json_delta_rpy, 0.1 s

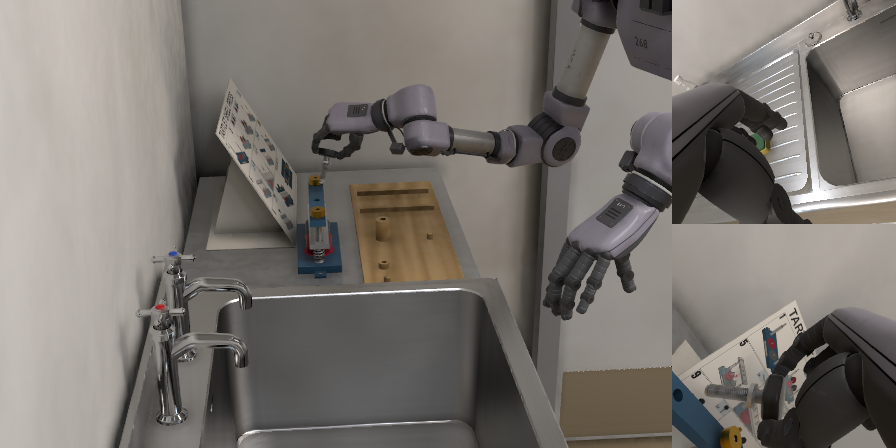R 541 -453 219, 19 -62 -76, 87 -25 42, 24, tips 15 20 124, 23 71 126, 5 45 62, -12 43 56, -28 40 50. L 520 425 293, 0 0 -100, -100 0 0, 96, tips 15 12 123, 26 -105 124, 5 -106 125, -16 -106 122, -40 -102 103. Base. Camera 1269 1410 923, -34 -85 -40, -92 38 -3

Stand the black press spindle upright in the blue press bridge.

{"right": {"position": {"x": 4.1, "y": 1.6, "z": 3.3}, "rotation": {"roll": -2.3, "pitch": 1.9, "yaw": 2.6}, "grip": 0.09}}
